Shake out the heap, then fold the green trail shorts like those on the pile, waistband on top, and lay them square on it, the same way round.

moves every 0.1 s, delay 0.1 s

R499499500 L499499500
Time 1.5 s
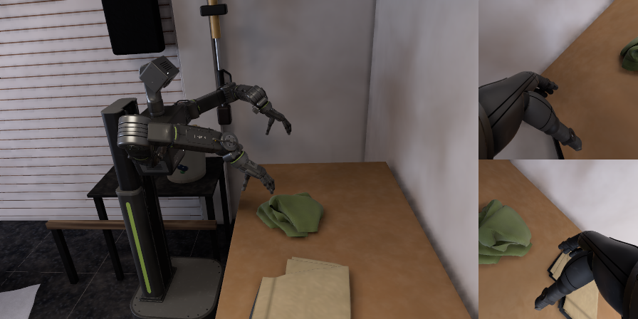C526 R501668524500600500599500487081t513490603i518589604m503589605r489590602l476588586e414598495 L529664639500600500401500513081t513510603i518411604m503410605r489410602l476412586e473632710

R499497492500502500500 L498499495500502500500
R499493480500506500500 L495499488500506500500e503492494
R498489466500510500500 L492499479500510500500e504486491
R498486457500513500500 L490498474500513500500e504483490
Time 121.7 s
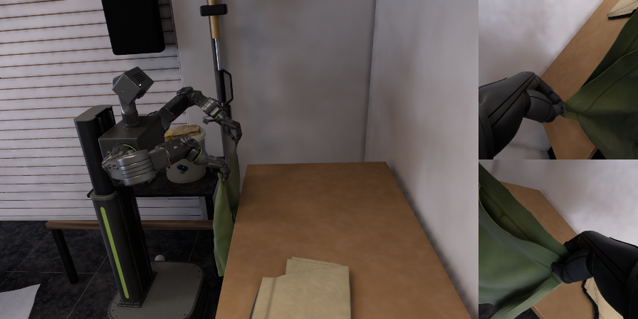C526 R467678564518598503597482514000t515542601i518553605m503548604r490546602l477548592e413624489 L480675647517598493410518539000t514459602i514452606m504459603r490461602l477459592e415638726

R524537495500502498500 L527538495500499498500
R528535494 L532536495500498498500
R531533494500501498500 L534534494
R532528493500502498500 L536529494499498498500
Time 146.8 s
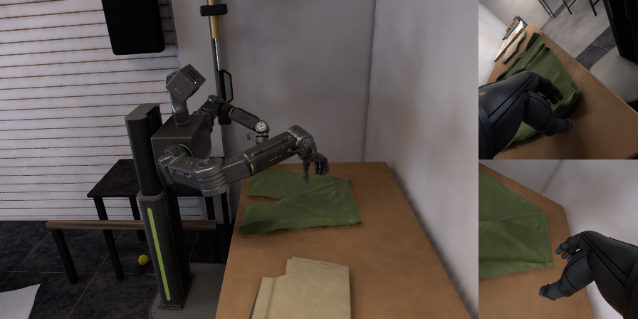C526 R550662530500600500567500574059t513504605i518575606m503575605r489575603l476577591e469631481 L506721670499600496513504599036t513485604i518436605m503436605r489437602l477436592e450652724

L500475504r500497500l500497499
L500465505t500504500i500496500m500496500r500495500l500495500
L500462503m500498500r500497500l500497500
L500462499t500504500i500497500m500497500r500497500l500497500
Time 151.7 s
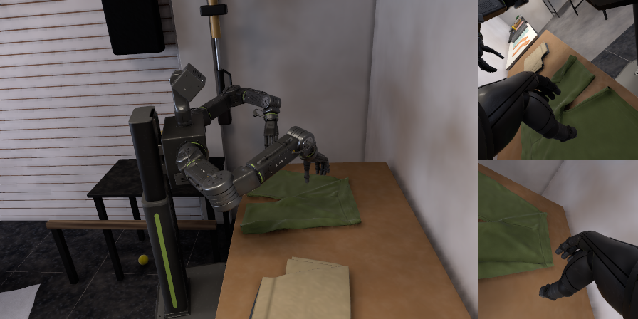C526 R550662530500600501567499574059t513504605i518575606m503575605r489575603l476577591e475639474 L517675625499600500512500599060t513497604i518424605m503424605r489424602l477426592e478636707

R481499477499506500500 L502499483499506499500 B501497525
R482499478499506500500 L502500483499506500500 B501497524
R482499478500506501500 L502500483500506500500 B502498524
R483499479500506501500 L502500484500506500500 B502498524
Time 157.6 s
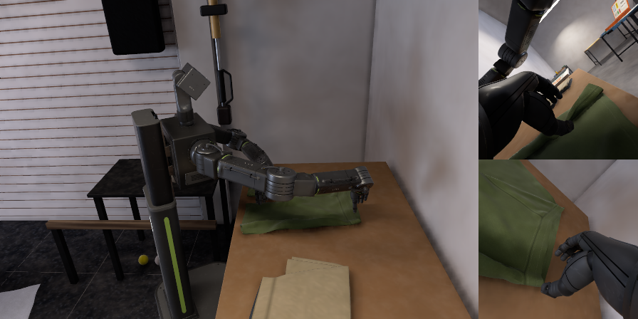C526 R594707547501600503530497595050t513508605i518571606m503571605r490571603l477573592e519651501 L502711570493579439509561578040t513487604i517435605m503434605r489433602l477432592e477685680

R498503500500499500500 L501508495i500499500
R497505501 L502511492501500499500
R497506501500498500500 L502511490502500499500
R496508501 L503511488
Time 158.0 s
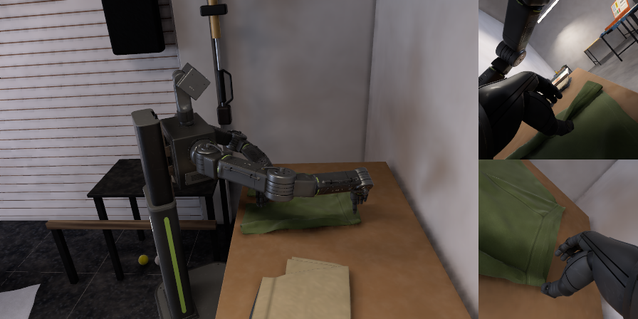C526 R593708547501600503529496596050t513508605i518571606m503571605r490571603l477573592e519652501 L503714568493579440510561579041t513487604i517434605m503434605r489433602l477432592e477687678

R496510500 L502511487502500500500m500499500l500499500
R496512500500499500500 L501510486503500499500
R496513500500498500500 L500509485
R496515500 L499506483502500499500e508497483
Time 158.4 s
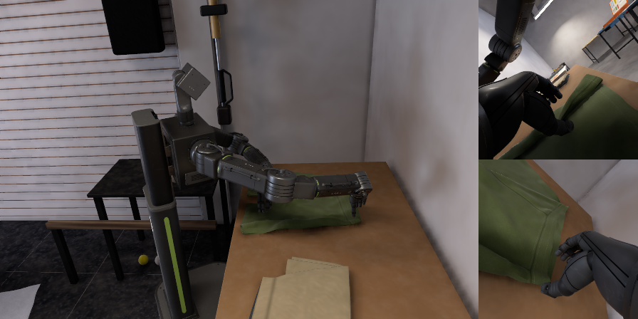C526 R592712547501600503527496596050t513508605i518571606m503571605r490571603l477573592e519653501 L504718563493581442510558581041t513487604i517434605m503433605r489433602l477431592e479688674

R496517501 L498505482e507499483
R497517501e503504504 L496503481e507498482
R497516501 L496502481
R498512500 L496500481
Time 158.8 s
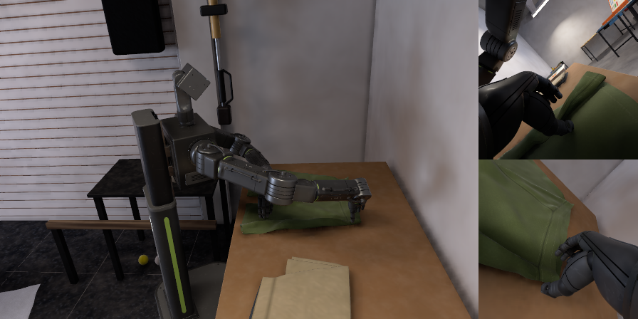C526 R592718546501600503526496596050t513508605i518571606m503571605r490571603l477573592e519655502 L504720557493582443510557581041t513487604i517434605m503433605r489433602l477431592e482687668

R498509500 L496499482
R498506500 L496499483
R498504501 L495499484
R498502501 L496499486e499506486
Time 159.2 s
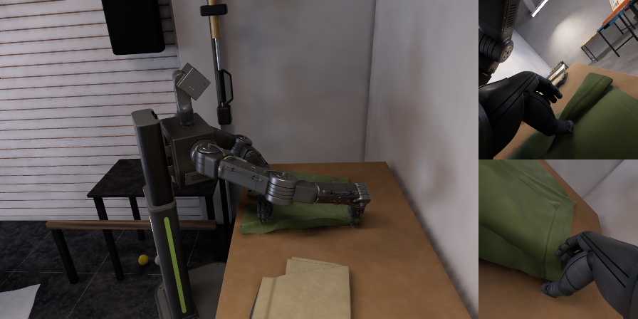C526 R591721546501600503526496596050t513508605i518571606m503571605r490571603l477573592e520656502 L503720551493582443510557581041t513487604i517434605m503433605r489433602l477431592e483687662

R498501501 L497499488e498507487
L497499492
hold
hold
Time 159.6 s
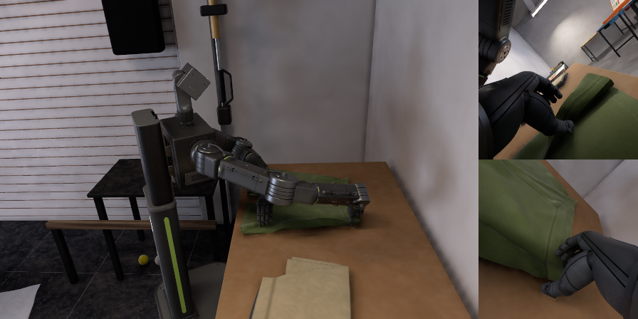C526 R591722546501600503526496596050t513508605i518571606m503571605r490571603l477573592e519656502 L503720546493582443510557581041t513487604i517434605m503433605r489433602l477431592e483689658

hold
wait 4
R499499502 L499499502 B500499500
R499499505 L499499504 B499497500
R498499508 L499500508 B498493500
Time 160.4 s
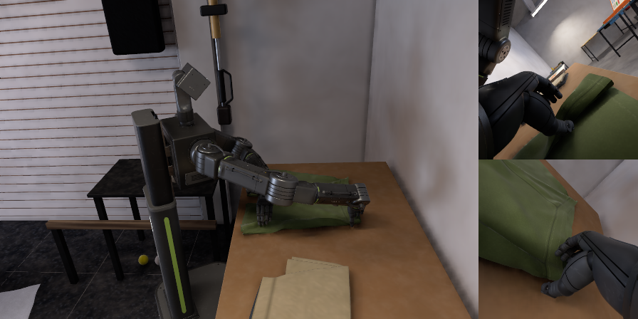C526 R591722546501600503526497596050t513508605i518571606m503571605r490571603l477573592e520656502 L503720546493582443510557581041t513487604i517434605m503433605r489433602l477431592e483689658

R498499511 L498500511 B497490500
R498498513 L497500513 B497488500
R498499516 L497499516 B497487500
R497498518 L498499517 B496486500
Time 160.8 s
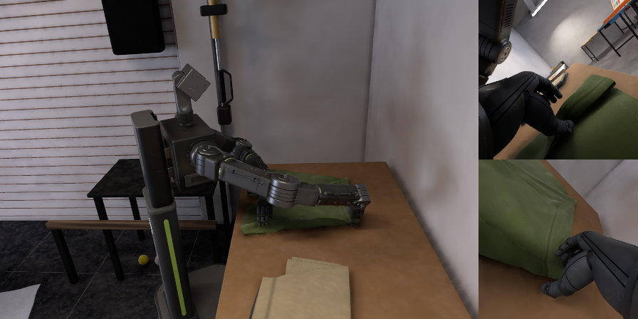C526 R591722546501600503526496596050t513508605i518571606m503571605r490571603l477573592e520656499 L503720546493582443510557581041t513487604i517434605m503433605r489433602l477431592e483689657

R497499517 L498499516 B496487500
R497498514 L498499513 B497490500
R498499511 L498499511 B498493500
R499499508 L499500508 B499495500
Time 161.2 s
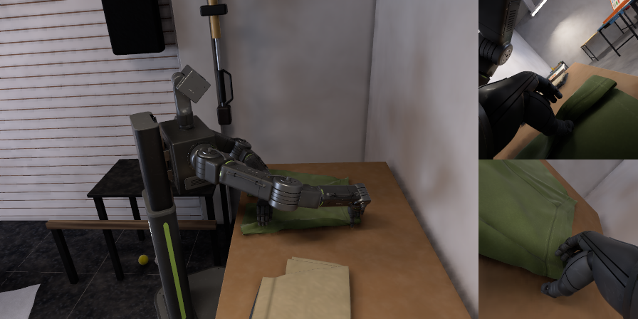C526 R591722546501600503526496596050t513508605i518571606m503571605r490571603l477573592e522656495 L503720546493582443510557581041t513487604i517434605m503433605r489433602l477431592e482689657

hold
hold
L499499501
hold
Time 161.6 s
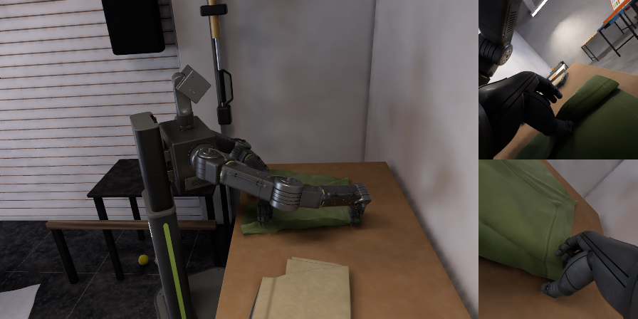C526 R591722546501600503526497596050t513508605i518571606m503571605r490571603l477573592e522656494 L503720546493582443510557581041t513487604i517434605m503433605r489433602l477431592e482689657

hold
hold
L502499496500499500500
L504499492500498500500
L507499488500496500500
